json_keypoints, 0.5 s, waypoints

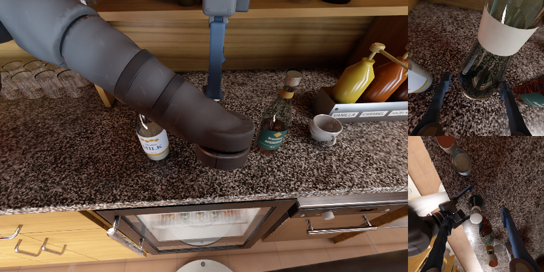R 445 -79 267, 0 0 -100, 97 -23 0, 124. L 441 -78 75, 67 -7 -74, -10 -100 0, 124. Camera 97 -10 474, 65 -8 -76, -12 -99 0
{"right": {"points": [444.4, -79.1, 387.5, 374.8, -62.7, 267.2, 515.1, -95.3, 267.8]}, "left": {"points": [360.8, -70.5, 163.8, 434.4, -150.1, 75.3, 448.3, -6.8, 75.1]}}

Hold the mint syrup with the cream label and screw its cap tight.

{"right": {"points": [387.9, -101.2, 449.3, 344.6, -111.3, 316.6, 479.7, -72.3, 347.6]}, "left": {"points": [299.4, -65.0, 205.9, 372.9, -144.6, 117.3, 386.9, -1.3, 117.1]}}
